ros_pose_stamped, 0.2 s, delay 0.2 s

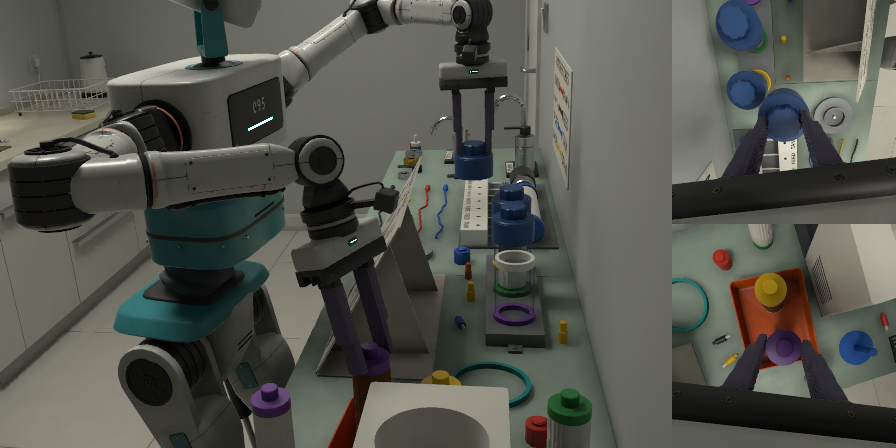R 456 -365 969, 25 -8 -97, -29 -96 0, 50. L 469 301 1078, 0 0 -100, -97 -26 0, 47. Base. Camera 733 -1151 1444, -35 88 -33, 94 34 -7
right_pose: {position: {x: 0.4555, y: -0.3650, z: 0.9695}, orientation: {x: 0.981, y: -0.145, z: 0.130, w: 0.020}}
right_gripper: {position: 0.0499}
left_pose: {position: {x: 0.4687, y: 0.3014, z: 1.0784}, orientation: {x: -0.794, y: 0.608, z: 0.000, w: 0.001}}
left_gripper: {position: 0.0467}
base: {forward: 0.0000, left: 0.0000, turn_left: 0.000}

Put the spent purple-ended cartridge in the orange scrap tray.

right_pose: {position: {x: 0.4545, y: -0.3652, z: 0.9359}, orientation: {x: 0.981, y: -0.145, z: 0.131, w: 0.020}}
right_gripper: {position: 0.0759}
left_pose: {position: {x: 0.4684, y: 0.3016, z: 1.0785}, orientation: {x: -0.794, y: 0.608, z: 0.000, w: 0.001}}
left_gripper: {position: 0.0341}
